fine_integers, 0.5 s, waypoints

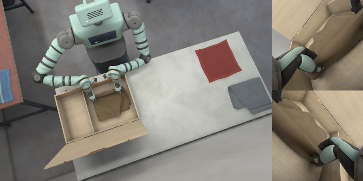R 426 -210 842, 0 -1 -100, 100 0 0, 9, tips 14 29 104, 18 50 105, 3 51 105. L 424 -15 843, 0 0 -100, -100 2 0, 9, tips 14 -29 105, 18 -50 106, 4 -51 106. Base. Camera 747 17 2243, -19 7 -98, 31 95 1
42557,-20998,84198,22212,22212,-107,864,1365,2930,10422,1796,5043,10491,316,5064,10488,42422,-1544,84273,-22037,22379,53,887,1356,-2903,10479,1838,-5044,10568,364,-5056,10559,0,0,0

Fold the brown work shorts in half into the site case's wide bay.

42574,-20997,84198,22207,22211,-103,1938,1176,2221,10469,1739,5366,10510,407,5448,10473,42429,-1528,84266,-22035,22379,51,1912,1182,-2282,10427,1771,-5391,10542,324,-5402,10546,0,-1,0
